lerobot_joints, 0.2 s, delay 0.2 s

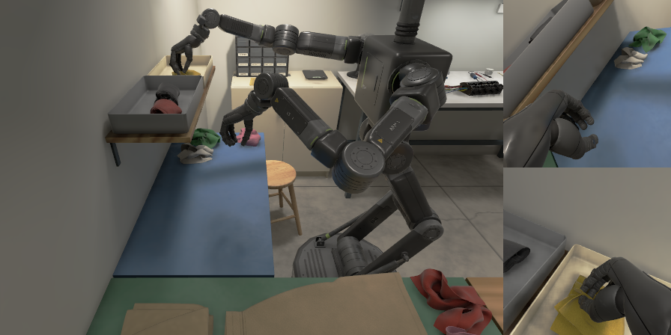R joints 94 12 -57 26 70 -66 16, 736 -160 1193, 3 34 -94, 100 0 3, 1, tips 16 42 122, 21 58 125, 4 58 124, -13 54 122, -27 55 109. L joints 63 45 -49 106 60 -79 24, 514 175 1077, 2 -1 -100, -90 44 -2, 15, tips 15 -32 125, 21 -62 125, 4 -62 126, -13 -62 121, -28 -64 109. Torso joints 370. Base. Camera 480 1033 1538, -1 -84 -55, -100 1 0
{"right_j1.pos": 94.2, "right_j2.pos": 12.3, "right_j3.pos": -56.8, "right_j4.pos": 26.2, "right_j5.pos": 70.2, "right_j6.pos": -65.7, "right_j7.pos": 16.3, "right_grip.pos": 1, "right_thumb_x.pos": 16.3, "right_thumb_y.pos": 42.2, "right_thumb_z.pos": 122.4, "right_index_x.pos": 21.4, "right_index_y.pos": 58.1, "right_index_z.pos": 124.9, "right_middle_x.pos": 4.2, "right_middle_y.pos": 57.7, "right_middle_z.pos": 124.2, "right_ring_x.pos": -12.6, "right_ring_y.pos": 54.5, "right_ring_z.pos": 122.2, "right_little_x.pos": -27.3, "right_little_y.pos": 55.4, "right_little_z.pos": 109.5, "left_j1.pos": 62.8, "left_j2.pos": 44.6, "left_j3.pos": -49.4, "left_j4.pos": 106.5, "left_j5.pos": 59.9, "left_j6.pos": -79.3, "left_j7.pos": 24.0, "left_grip.pos": 16, "left_thumb_x.pos": 15.1, "left_thumb_y.pos": -31.6, "left_thumb_z.pos": 124.6, "left_index_x.pos": 20.9, "left_index_y.pos": -61.8, "left_index_z.pos": 125.5, "left_middle_x.pos": 4.1, "left_middle_y.pos": -61.6, "left_middle_z.pos": 125.6, "left_ring_x.pos": -12.5, "left_ring_y.pos": -62.3, "left_ring_z.pos": 121.5, "left_little_x.pos": -27.7, "left_little_y.pos": -64.1, "left_little_z.pos": 109.4, "t1.pos": 369.9, "forward.pos": 0.0, "left.pos": 0.0, "turn_left.pos": 0.0}

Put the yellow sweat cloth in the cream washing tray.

{"right_j1.pos": 94.0, "right_j2.pos": 12.8, "right_j3.pos": -56.8, "right_j4.pos": 27.2, "right_j5.pos": 70.2, "right_j6.pos": -65.8, "right_j7.pos": 16.7, "right_grip.pos": 0, "right_thumb_x.pos": 16.6, "right_thumb_y.pos": 49.8, "right_thumb_z.pos": 119.6, "right_index_x.pos": 20.7, "right_index_y.pos": 51.9, "right_index_z.pos": 122.6, "right_middle_x.pos": 4.3, "right_middle_y.pos": 55.8, "right_middle_z.pos": 123.4, "right_ring_x.pos": -12.5, "right_ring_y.pos": 54.3, "right_ring_z.pos": 122.0, "right_little_x.pos": -27.2, "right_little_y.pos": 55.8, "right_little_z.pos": 109.5, "left_j1.pos": 62.8, "left_j2.pos": 44.6, "left_j3.pos": -49.4, "left_j4.pos": 106.5, "left_j5.pos": 59.9, "left_j6.pos": -79.3, "left_j7.pos": 24.0, "left_grip.pos": 15, "left_thumb_x.pos": 15.2, "left_thumb_y.pos": -31.4, "left_thumb_z.pos": 124.4, "left_index_x.pos": 20.9, "left_index_y.pos": -61.9, "left_index_z.pos": 125.3, "left_middle_x.pos": 4.1, "left_middle_y.pos": -61.5, "left_middle_z.pos": 125.6, "left_ring_x.pos": -12.6, "left_ring_y.pos": -62.2, "left_ring_z.pos": 121.5, "left_little_x.pos": -27.7, "left_little_y.pos": -64.0, "left_little_z.pos": 109.5, "t1.pos": 369.9, "forward.pos": 0.0, "left.pos": 0.0, "turn_left.pos": 0.0}
